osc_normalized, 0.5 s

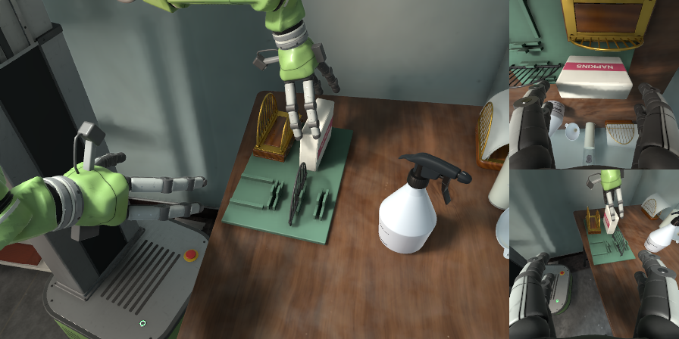R 404 -156 214, 8 82 -56, 99 -2 10, 126, tips 18 -74 147, 18 74 147, -18 74 147, -18 -74 147. L 516 202 123, 34 3 -94, -11 99 0, 126, tips 19 74 147, 18 -74 147, -18 -75 147, -18 75 147. Camera 756 -465 674, -36 60 -71, 89 46 -6

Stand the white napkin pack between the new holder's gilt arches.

[0.000, 0.000, 0.000, 0.000, 0.000, 0.000, -1.00, 0.000, 0.000, 0.000, 0.000, 0.000, 0.000, 0.000, 0.000, 0.000, 0.000, 0.000, 0.000, -0.002, -0.002, -0.212, 0.000, 0.006, 0.001, -1.00, 0.000, 0.000, 0.000, 0.000, 0.000, 0.000, 0.000, 0.000, 0.000, 0.000, 0.000, 0.000]
